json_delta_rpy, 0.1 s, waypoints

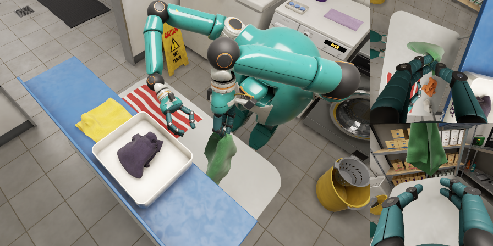R 493 -72 1060, 20 96 -22, 98 -20 1, 34, tips 0 -26 146, 12 25 147, -12 25 147. L 511 83 1242, 11 28 -95, 96 22 17, 0, tips 0 5 146, 12 -6 148, -12 -6 146. Base. Camera 846 239 1809, -41 -37 -83, -70 72 2

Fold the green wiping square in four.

{"right": {"position": {"x": -0.2, "y": -0.9, "z": -0.6}, "rotation": {"roll": 0.1, "pitch": 0.3, "yaw": -0.4}, "thumb": {"thumb_x": 0.0, "thumb_y": -0.1, "thumb_z": 0.0}, "index": {"index_x": 0.0, "index_y": 0.6, "index_z": -0.1}, "middle": {"middle_x": 0.0, "middle_y": 0.1, "middle_z": -0.1}}, "left": {"position": {"x": -0.1, "y": 0.0, "z": -0.1}, "rotation": {"roll": 4.0, "pitch": 0.6, "yaw": 0.0}, "thumb": {"thumb_x": 0.0, "thumb_y": -16.8, "thumb_z": -8.2}, "index": {"index_x": 0.0, "index_y": 15.1, "index_z": -7.2}, "middle": {"middle_x": 0.0, "middle_y": 10.0, "middle_z": -4.2}}, "base": {"forward": 0.3, "left": 0.3, "turn_left": 0.0}}
